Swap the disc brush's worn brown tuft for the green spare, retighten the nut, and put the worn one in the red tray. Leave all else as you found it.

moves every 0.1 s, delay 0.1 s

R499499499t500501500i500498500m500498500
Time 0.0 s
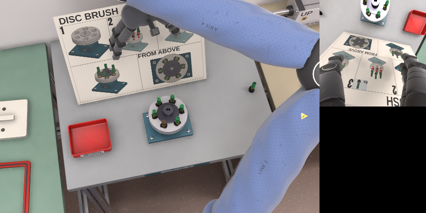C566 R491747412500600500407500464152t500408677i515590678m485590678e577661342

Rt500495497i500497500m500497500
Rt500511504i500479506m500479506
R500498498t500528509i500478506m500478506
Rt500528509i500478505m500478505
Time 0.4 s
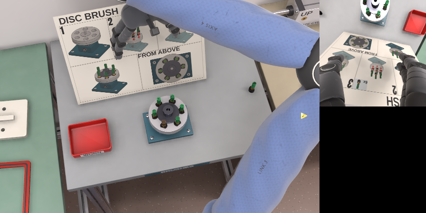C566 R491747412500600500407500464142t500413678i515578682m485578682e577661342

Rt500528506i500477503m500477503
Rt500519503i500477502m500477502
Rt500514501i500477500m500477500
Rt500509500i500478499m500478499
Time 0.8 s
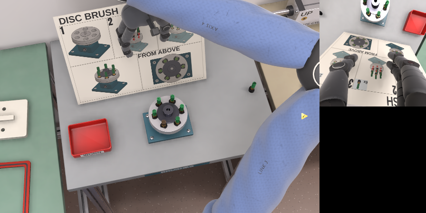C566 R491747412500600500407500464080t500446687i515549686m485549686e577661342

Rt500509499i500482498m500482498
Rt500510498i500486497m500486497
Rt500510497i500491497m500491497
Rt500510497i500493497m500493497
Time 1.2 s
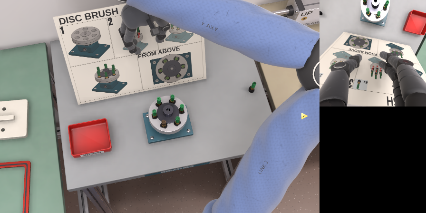C566 R491747412500600500407500464046t500459685i515527683m485527683e577661342

Rt500510496i500494497m500494497
Rt500510495i500494496m500494496
Rt500510494
R499497497t500507496
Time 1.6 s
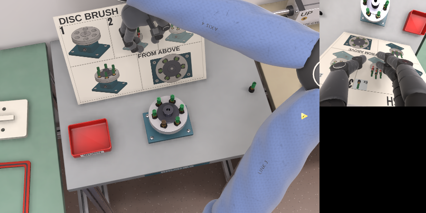C566 R491747412500600500407500464025t500472680i515519679m485519679e577661342

Rt500504498
hold
hold
R499499499 B499499499
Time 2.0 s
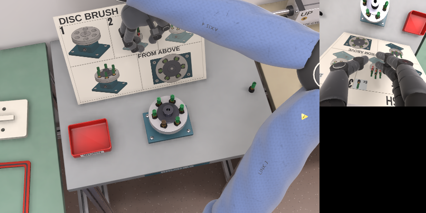C566 R491747411500600500407500464018t500477677i515518678m485518678e577661342

B492495492
B479488479
B467482466
B460478458
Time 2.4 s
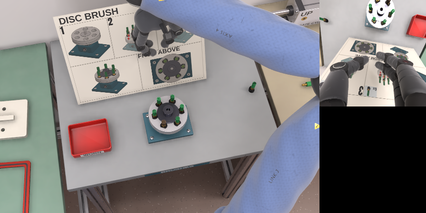C566 R504747407500600500405500469018t500478677i515518678m485518678e585660335

B458477457
B463479463
B475485474
B489493487
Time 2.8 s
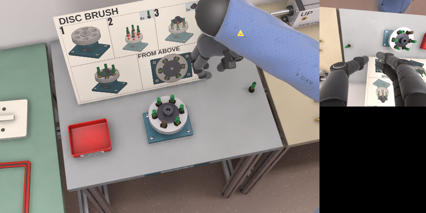C566 R540746388499600500402499480018t500478677i515518678m485518678e611661309

hold
hold
hold
hold
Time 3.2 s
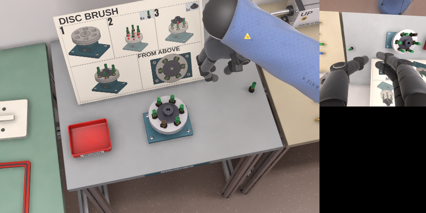C566 R542747388500600500402500481018t500478677i515518678m485518678e615661304

hold
hold
hold
R492500495500510500500
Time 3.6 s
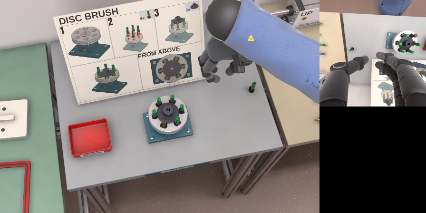C566 R543747387500600500402500481018t500478677i515518678m485518678e616661304

R484502489500521500500
R477504486500530500500e499505509
R473505485500535500500e497505510
R471505484500537500500e496506512
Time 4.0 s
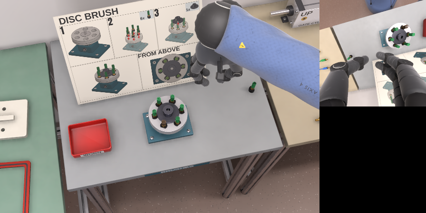C566 R535749383500600500401500516018t500478677i515518678m485518678e615662306

R472505483500538500500e496507513
R472505483500538500500e496506513
R472506484500538501500e495506514
R472508484500537501500e495507515
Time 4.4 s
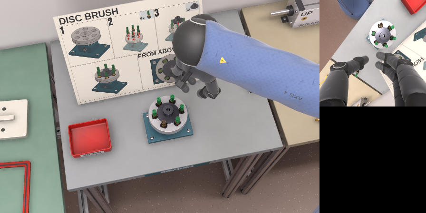C566 R523751377501600501426500568018t500478677i515518678m485518678e612663311

R473509484500537501500e494508515
R477510486500531501500e493504510
R483511489500522501500e493498502
R490508493499513501500e496497499
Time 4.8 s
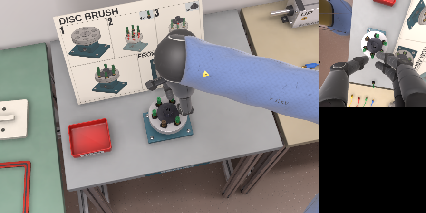C566 R512756371501600501468500595018t500478677i515518678m485518678e608664316

hold
R499499499500501501500
hold
Rt500501500i500502500m500502500
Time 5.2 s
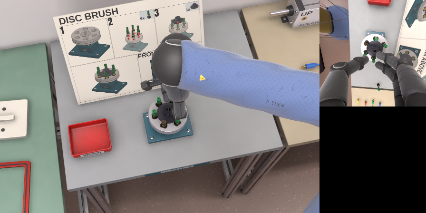C566 R511758370500600500476500597018t500478677i515518678m485518678e607663315

R495503500
R490510500
R489516501
R491518500
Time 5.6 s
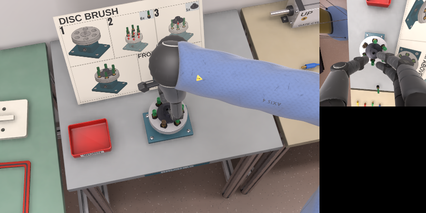C566 R508761370500600500476500597019t500479677i515520678m485520678e606664317

R494515499
R498511499
R499506498
Ri500502501
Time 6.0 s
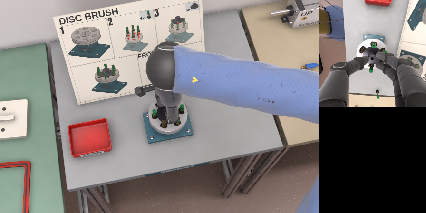C566 R507767370500600500476500597018t500479677i515518677m485519677e605667321

Rm500501501
Ri500504502
R500500500m500502501
Ri500505502
Ri500506502
Rt500501500i500504502m500501501
Rt500505500i500498501m500496500
Rt500505500i500497501m500495500
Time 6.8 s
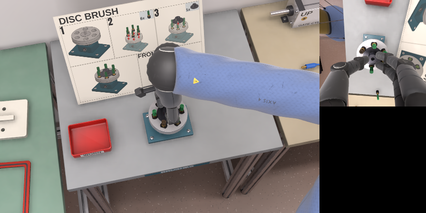C566 R507768370500600500475500597017t500479677i515517677m485519678e605668322

Rt500505500i500496500m500495500
Rt500506500i500496500m500495500
Ri500495500m500499500
Rt500507499i500495500m500500499
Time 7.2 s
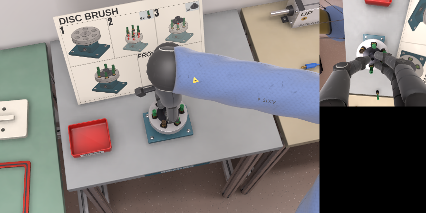C566 R507768370500600500476500597009t500483677i515513678m485515679e605668322

Rt500508499i500500499
Rt500503499i500498499m500497499
Rt500512494i500490495m500489496
Rt500522488i500481492m500480492
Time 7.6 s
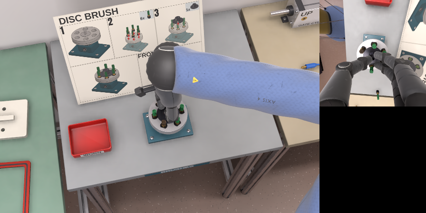C566 R507768370500600500476500597004t500487677i515512678m485515678e605667322

Rt500529483i500476489m500475489
Ri500477489m500476489
R500502499
R500504499500498499500e500500500
R500505499500494499500e499500500
R500505499500488500500e501501500
R500505499500479500500e501500500
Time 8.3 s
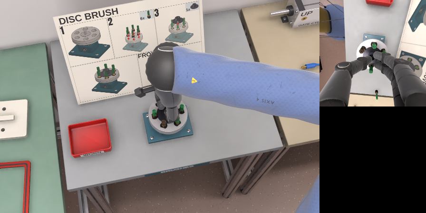C566 R506768370500600500472500596004t500487677i515511678m485515678e604667321

R500505499500469500500e500499499
R500505499500461500500e499497497
R501505500500455500500e498496496
R501504500500452500500e498496495
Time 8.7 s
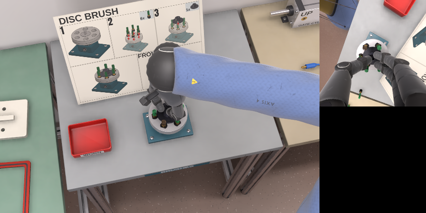C566 R507768370500600500435500576004t500487677i515511678m485515678e604665319

R501503500500452500500e498496495
R500503501500452500500
R500502501501452500500e497494494
R500502502501452500500
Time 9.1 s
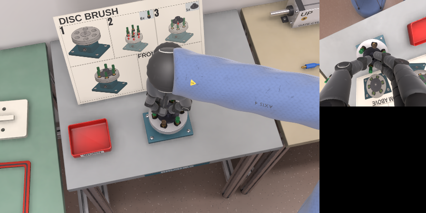C566 R507768370500600499401500514004t500487677i515511678m485514678e602662316

R499502502500453500500e496493493
R499502502500453500500
R499502502501452500500e496493492
R498502502501452501500
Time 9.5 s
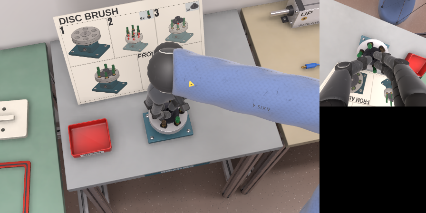C566 R507767370500600499416500446004t500487677i515511678m485515678e600658312

R498502502501452501500e495493493
R497502502501452500500
R497502501501451500500e493492492
R497502501500450501500
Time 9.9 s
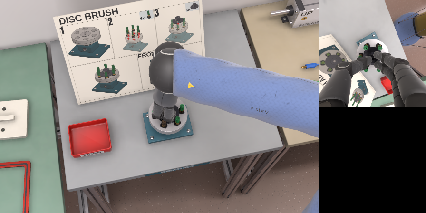C566 R508767370501600499473500404004t500487677i515511678m485515678e597654308

R496502501500450501500e493493491
R496502500501450501500e492491490
R496502499501450501500e494492491
R496502499501450501500e494493491
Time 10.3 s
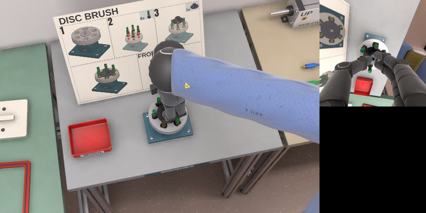C566 R507767371501600499546499411004t500487676i515512678m485515679e593649303

R496502499501450501500e494494491
R496502498500450501500e494494491
R497502498500450502500e495494491
R497502498500450502500
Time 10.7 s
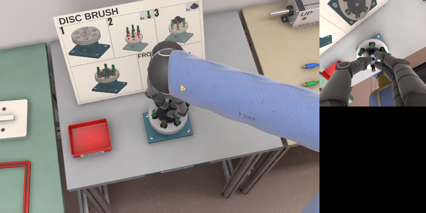C566 R507767371502600500594498467004t500487676i515512678m485515679e587645298

R497502498500450501500
R498502497500450501500e499499496
R498502497500452502500e506502501
R499502498499458502500e514509511
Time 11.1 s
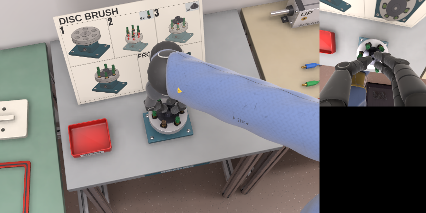C566 R507767371502600500591498540004t500487676i515512678m485515679e583642294

R499502498499465501500e521516521
R499502498499477501500e519516520
hold
hold
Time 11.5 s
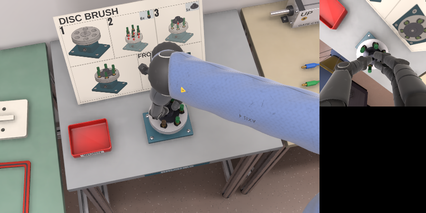C566 R507767371501600501560499580004t500487677i515511678m485515678e589645298

R499501498e506506508
R499500498499501500500t500524487i500481491m500479491e511510512
R499499498499510500500t500510495i500493496m500490496e517517519
R499497498500522501500t500496499i500505499m500501499e524525528
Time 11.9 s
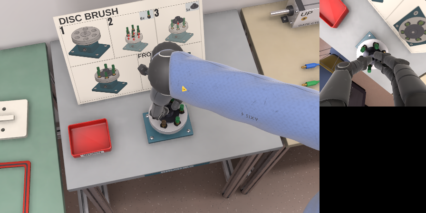C566 R506767371501600500559499581004t500487677i515511678m485515678e591647301

R499496498500535501500t500492500i500508500m500504500e524525528
R499495499500544500500t500491501i500509501
R499496499500548500500t500495501i500505501m500503500
R499498499500549500500i500501500
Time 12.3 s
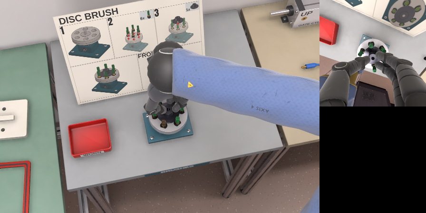C566 R507766371500600500590500543015t500481676i515518678m485518678e599656310

R500499499500549500500e505510511
R499499500500548500500
R499499499500548500500e504509510
R499499499500549500500
